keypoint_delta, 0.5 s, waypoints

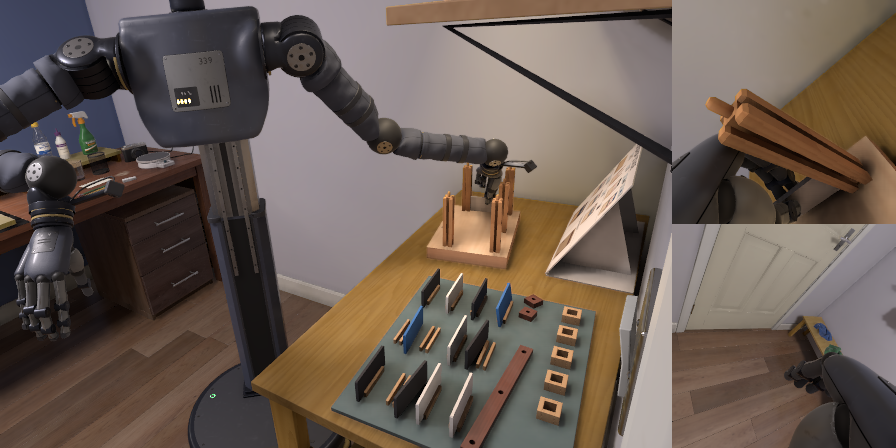R -467 412 640, 0 100 0, 12 0 -99, 96, tips 15 -12 123, 21 106 124, 4 106 125, -13 107 122, -28 104 102. L 427 583 1360, -14 98 14, -40 7 -91, 2, tips 15 -37 124, 24 -54 126, 6 -55 125, -10 -42 59, -21 -41 53. Base. Camera 664, -4 42 91, 100 9 0

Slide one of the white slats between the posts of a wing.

R500500500 L500487500496501490505499509t500506500i500494500m500494500r500500500l500500500
